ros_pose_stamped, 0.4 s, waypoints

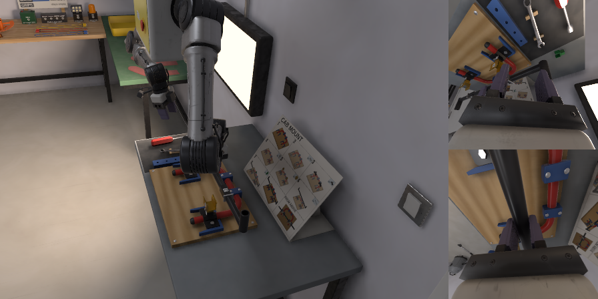R 108 -201 147, 0 -1 -100, 100 -1 0, 23. L 9 92 234, 23 -13 -96, 71 70 7, 50. Base. Camera -266 -1189 993, 31 75 -58, 94 -35 6
right_pose: {position: {x: 0.1081, y: -0.2006, z: 0.1474}, orientation: {x: 0.711, y: 0.703, z: -0.003, w: 0.004}}
right_gripper: {position: 0.0235}
left_pose: {position: {x: 0.0092, y: 0.0924, z: 0.2344}, orientation: {x: 0.389, y: 0.912, z: -0.015, w: 0.132}}
left_gripper: {position: 0.0497}
base: {forward: 0.0000, left: 0.0000, turn_left: 0.000}

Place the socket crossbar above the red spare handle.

right_pose: {position: {x: 0.0550, y: -0.2000, z: 0.1545}, orientation: {x: 0.710, y: 0.704, z: -0.001, w: 0.001}}
right_gripper: {position: 0.0000}
left_pose: {position: {x: -0.0071, y: 0.0232, z: 0.2428}, orientation: {x: 0.266, y: 0.949, z: -0.041, w: 0.167}}
base: {forward: 0.0000, left: -0.0001, turn_left: 0.000}
